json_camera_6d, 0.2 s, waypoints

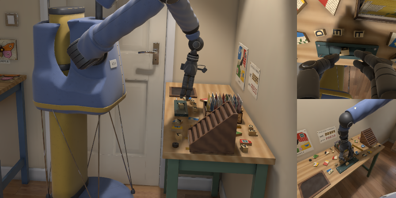R 188 -28 1932, -19 94 28, -5 28 -96, 38, tips 0 -31 177, 15 30 178, -15 30 178. Base. Camera 1414, 3 -96 -28
{"arm": {"position": [0.188, -0.028, 1.932], "rotation": [0.981, 0.196, 0.005, -0.051, 0.280, -0.959], "gripper": 0.038, "thumb": [0.000, -0.031, 0.177], "index": [0.015, 0.030, 0.178], "middle": [-0.015, 0.030, 0.178]}, "base": [0.000, 0.000, 0.000]}

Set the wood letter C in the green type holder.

{"arm": {"position": [0.190, -0.026, 1.939], "rotation": [0.949, 0.165, 0.269, 0.218, 0.274, -0.937], "gripper": 0.037, "thumb": [0.000, -0.031, 0.176], "index": [0.015, 0.029, 0.178], "middle": [-0.015, 0.030, 0.178]}, "base": [0.000, 0.000, 0.000]}
